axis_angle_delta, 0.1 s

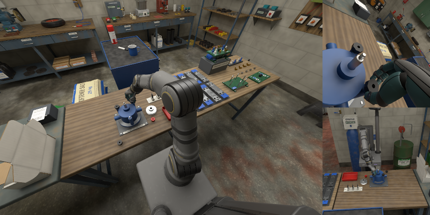R 526 83 134, -1 -2 -100, 85 53 -2, 23, tips 13 20 104, 20 56 105, 5 55 105. Base. Camera 8 125 659, 56 -28 -78, -45 -89 0

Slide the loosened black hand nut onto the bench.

position: 0.0 0.1 0.1; rotation: 0.03 0.00 1.00 32.6; gripper: 0.8; thumb: 0.0 1.4 -0.3; index: -0.1 -0.9 -0.2; middle: 0.0 -0.8 -0.3
base: 0.0 0.0 0.0
